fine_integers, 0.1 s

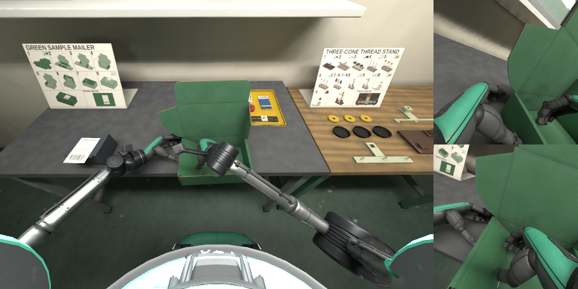R 406 67 838, 0 35 -94, 100 0 -1, 43, tips 15 18 124, 21 76 125, 4 77 125, -13 77 121, -27 79 109. L 465 147 823, 5 -90 -42, -100 -3 -6, 94, tips 14 8 124, 21 -101 125, 4 -102 125, -13 -102 122, -27 -99 105. Base. Head 0 47. Camera 125 0 1305, 60 0 -80, 0 -100 0
40565,6671,83776,-20329,-20211,-3581,4347,1484,1778,12409,2073,7574,12538,384,7677,12522,-1285,7726,12133,-2748,7880,10945,46494,14698,82256,15333,-15501,10416,9401,1445,754,12433,2111,-10099,12545,430,-10195,12522,-1268,-10172,12189,-2743,-9932,10496,0,0,0,0,8189

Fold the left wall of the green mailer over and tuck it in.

40635,6721,83763,-20339,-20222,-3622,4296,1458,1752,12513,2079,7594,12541,384,7588,12523,-1281,7709,12130,-2738,7935,10937,46430,14607,82229,15332,-15494,10410,9416,1488,835,12440,2132,-10082,12514,427,-10141,12525,-1273,-10175,12186,-2806,-10145,10376,-4,-4,-4,-4,8176
